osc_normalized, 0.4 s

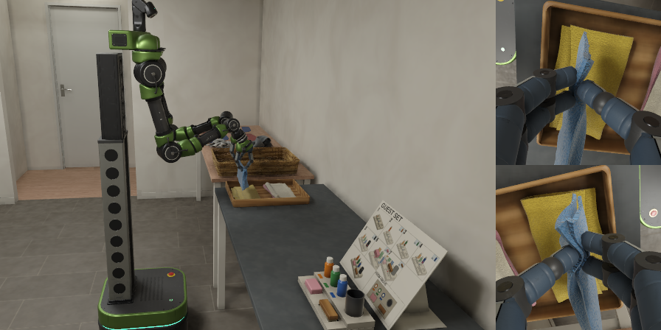R 544 -103 1001, 0 0 -100, -99 10 0, 0, tips 0 -8 146, 12 10 147, -12 9 147. L 543 95 1001, 0 1 -100, 100 8 0, 0, tips 0 8 146, 12 -9 147, -12 -9 147. Base. Camera 181 -2211 1632, 17 95 -28, 98 -17 3

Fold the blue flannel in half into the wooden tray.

[-0.169, -0.009, -0.098, 0.001, -0.001, 0.010, 1.00, 0.000, 0.000, 0.000, 0.000, 0.000, 0.000, 0.000, 0.000, 0.000, -0.173, -0.010, -0.096, 0.013, 0.003, 0.015, 1.00, 0.000, 0.000, 0.000, 0.000, 0.000, 0.000, 0.000, 0.000, 0.000, 0.000, 0.000, 0.000]
